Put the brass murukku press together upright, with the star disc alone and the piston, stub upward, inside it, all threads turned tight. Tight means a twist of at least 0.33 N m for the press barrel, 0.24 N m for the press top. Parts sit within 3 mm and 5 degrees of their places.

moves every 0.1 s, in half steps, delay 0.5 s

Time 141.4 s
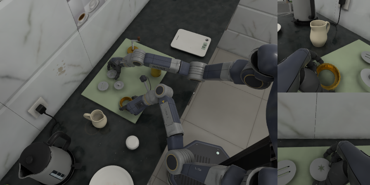C561 R453739415461588475443498582046t515505624i515588625m506543575r490540566l479539560e566708393 L476737365457578544571500570053t515500624i515408625m506457565r490460558l478460553e534708287

Lm500500501r500500502
Lr500499501
Lr500499501
Rt500505500i500496500
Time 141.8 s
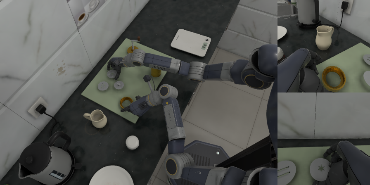C561 R453739415461588475443499582046t515505624i515588625m506543575r490540566l479539560e565707393 L481731361457579544571500570063t515506624i515400625m506457573r490460563l479461558e533709283

R501500496t500512500i500488500
R501496496t500512500i500488500
R502496498t500506500i500499500
Rt500501500i500498500m500500498r500500499l500500499
Rm500500497r500500497l500500498
Rt500502500i500495500m500500497l501500497
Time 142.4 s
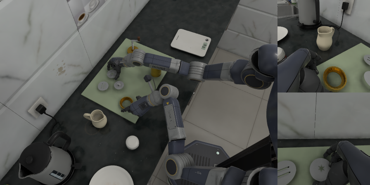C561 R453739415461588474443499582046t515505624i515587625m506543575r490540566l479539560e565707393 L481730361457579544571500570063t515506624i515400625m506456574r490460566l478461559e533709283

Rt500503500m500500497r500500498
Rt500504500r500501498l500501498
hold
hold
